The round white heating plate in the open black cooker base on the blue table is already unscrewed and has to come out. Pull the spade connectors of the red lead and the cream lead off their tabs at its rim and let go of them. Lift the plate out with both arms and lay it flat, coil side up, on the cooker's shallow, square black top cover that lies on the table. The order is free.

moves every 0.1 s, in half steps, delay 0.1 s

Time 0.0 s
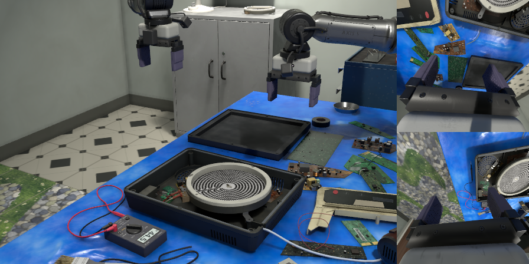C522 R472569537500600500585500448094e454529617 L554586510500600500415500552094e635545515

hold
R500498500 L500498500
Re498506498 Le500506498
Re495512497 Le499514494
Re493520497 Le499522492
Re493522495 Le498526490
Re493524495 Le496528491
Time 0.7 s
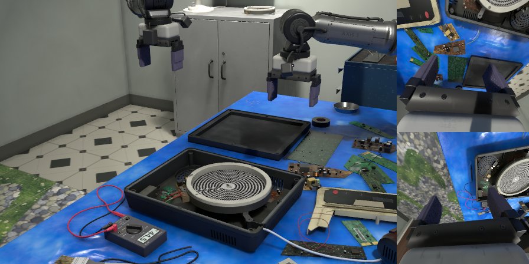C522 R472569537500600500585500448094e453533616 L554586510500600500415500552094e635549513

Re493526493 Le496530491
Re493524493 Le496528491
Re495522495 L500500500e496524491
R500500500e495516495 Le497518492
Re497512496 L500502500
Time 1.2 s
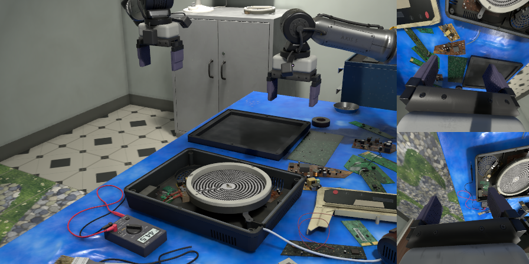C522 R472569537500600500585500448094e452538615 L554586510500600500415500552094e634555511

R500502500
hold
hold
R500504488497488505460 L489498494501496504460e496490491
R499504474494474509460 L475494486502492510460e493482483
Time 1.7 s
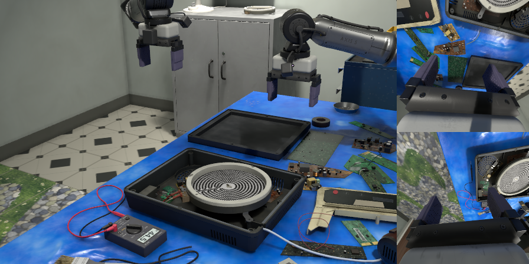C522 R472569537500600500585500448094e451539615 L554586510500600500415500552094e634556511

R500504457490458512460 L464490478502486514460e487484486
R499506447487448517460 L457490475503484516500
R499508441485442519460 L448488473504482520500
R501508439483438519460 L444486470504480522460
R500508435483438519460 L439484464504478524460
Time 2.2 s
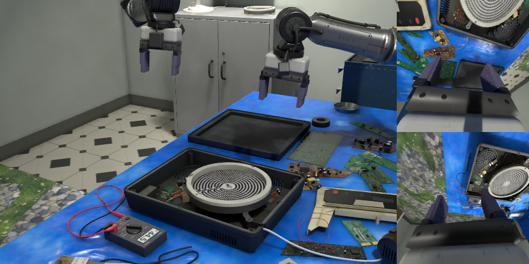C522 R472570526490599489598508482065e452537609 L545584504488599502410488542077e630554509

R500508435484436521464 L436484463505476526460
R503508436484436521500 L434484463505476526460
R503506436483436519500 L434482463505476526460e460514515
R503506436483438519500 L434482461502476524460
R503508436483438519500 L434484463502476524500
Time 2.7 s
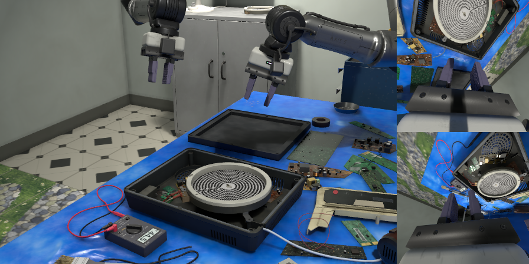C522 R472572508486593465587528540020e454534601 L527579494465593501408465520028e619556511

R505508436484436521500 L436484463503476526500
R507508436484436521500 L436482461505476526500
R507508438483436519500 L436482461505476526500
R505508438483438519500 L436484463504476524500
R505508440483438519500 L439486466502478524500
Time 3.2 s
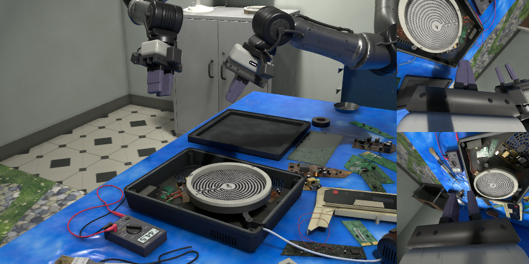C522 R474574493494585448552547571020e456533596 L512575485447585495415447501000e610557513

R508510442483440519500e514486467 L446488469502480522500
R507510450487448517500 L455492474503484518500
R505510459488458512500 L462496479502488512500
R504512467493474507500 L469500483499492506500
R503514473497486505500 L476504490
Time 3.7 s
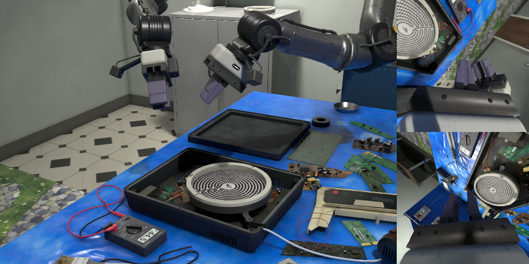C522 R475577479510578438506562578020e460530588 L498573477435575488426434486000e601556516

R505510483 L487504494
R501504494
hold
hold
hold
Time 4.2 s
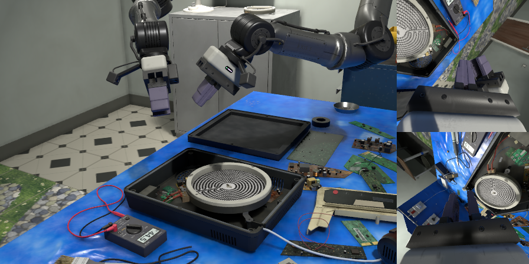C522 R476579475512577437500563578020e463530585 L495574476435575487427433486000e598555516

hold
R500506500e498506500 L500506500e502506498
R500518500e498518500 L500518500e502516498
R500530500e498530500 L500530500e502530498
R502542500e500540500 L500540502e502540500
R500552500e502548500 L500552502e500548502
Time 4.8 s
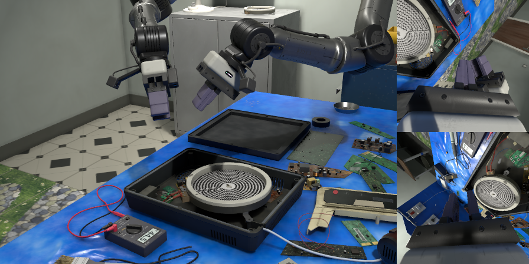C522 R476583475512577437500563578020e463536585 L495578475435575486427433486000e598560516

R500558500e504552501 L500558500e501550504
R500554502e502550502 L500554500e500548502
R500548500e500546502 L500546500e500546500
R500542500e498544500 L500544500e500546500
R500542500e498544500 L500544500e500546500
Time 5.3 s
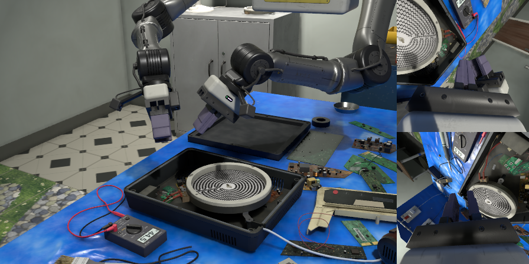C522 R476597475512577437500563578020e464549585 L495592476435575487427433486000e598573516

R500544500e500544500 L500544500e500544500
R498544500e500544500 L500544500e500544500
R500542500e500544500 L500542500e500544500
R500544500e500546500 L500544500e500544500
R500546500e500544500 L500544500e500544500
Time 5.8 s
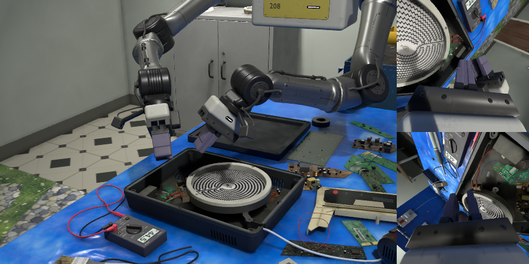C522 R476608475512577437500563578020e463560585 L495603476435575487427433486000e598584516

R500544500e500544500 L500544500e500544500
R500542500e500544500 L500542500e500544500
R500540500e498544500 L500542500e500544500
R500536500e496540501 L500536500e500542498
R500524500e496530501 L500524500e499532496
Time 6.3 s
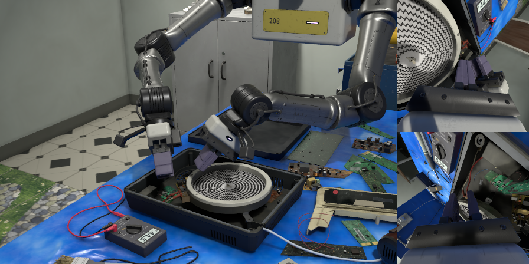C522 R476619476512577437500563578020e463571585 L495614476435575487427433486000e598596516

hold
hold
hold
hold
hold
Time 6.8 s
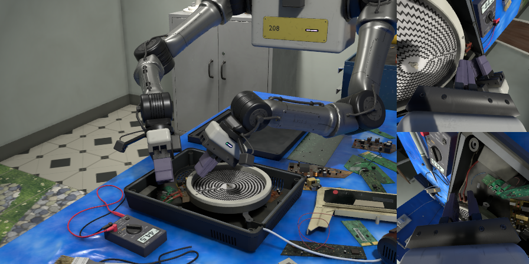C522 R476621475512577437500563578020e463573585 L495616475435575486427433486000e598597516

R505510493500500500493 L500514502
R507518484 L500526500
R509522480 L502532500
R509520482 L502530500
R505516485 L500532500
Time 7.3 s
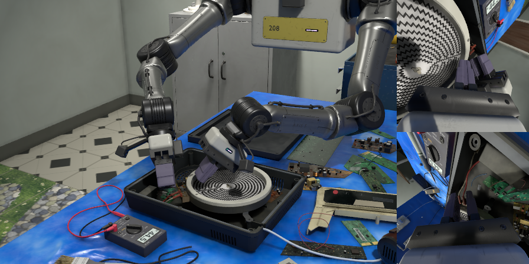C522 R477625473512577437500563578013e467575581 L495621476435575487427433486000e598599517

R504514489 L498530500
R503510491 L500528500
R503508493 L500522502
L500524502
hold
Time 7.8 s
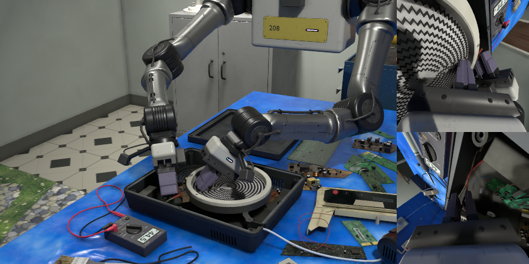C522 R479628470512577437500563578013e470575579 L495625476434574487428433486000e598600519

L500524502502500498500
R500502502500500500487
hold
hold
hold
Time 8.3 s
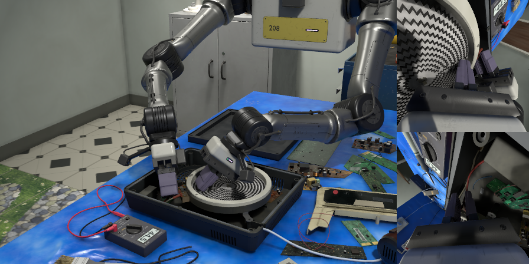C522 R478628470512577437500563577013e470575579 L495625476434574487428432486000e598600519

hold
hold
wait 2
R498492500 L500530502
R498482500 L500534502
R500474500 L500540502
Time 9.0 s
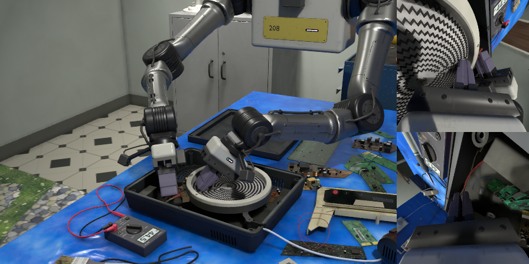C522 R478628470512577438499563578004e470575579 L495625476433573487428432486000e598600519

R500466500 L500544502
R500464500 L500546502
hold
hold
R500460500 L500550502
R500456500 L500554502
